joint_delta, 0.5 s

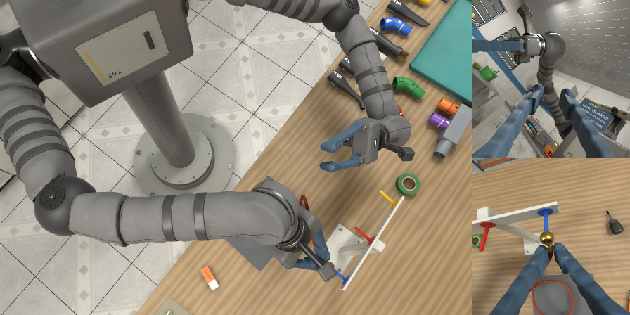R joints 100 1 -89 62 -122 81 -159, 698 130 255, 45 28 -85, 37 -92 -10, 9. L joints 47 57 -55 79 -17 96 -87, 537 256 305, -1 -86 51, -70 37 61, 26. Camera 635 -16 1025, -26 14 -96, 51 86 -2

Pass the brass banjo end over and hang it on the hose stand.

R487463500417511482459499
